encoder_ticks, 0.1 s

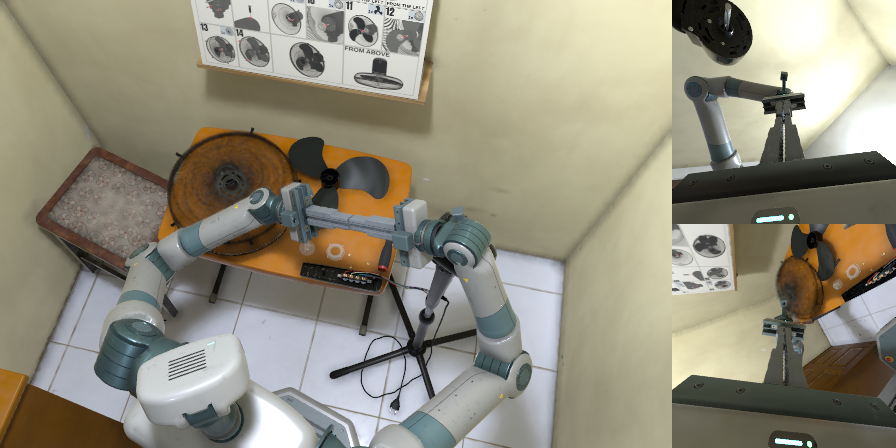R joints 59 23 -25 117 -85 88 109, 527 4 1105, 0 87 -50, -50 -44 -75, 4. L joints 32 34 -35 113 -23 39 -147, 524 28 1092, 0 -87 50, 50 43 75, 5. Torso joints 627. Base. Camera 29 -257 2259, 37 23 -90, 48 -88 -3
2718,2305,1760,3377,1081,3046,3287,4,2410,2434,1646,3334,1790,2488,373,5,627,0,0,2048

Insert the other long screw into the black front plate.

2719,2305,1760,3377,1081,3047,3288,13,2409,2434,1646,3334,1790,2488,372,5,627,0,0,2048
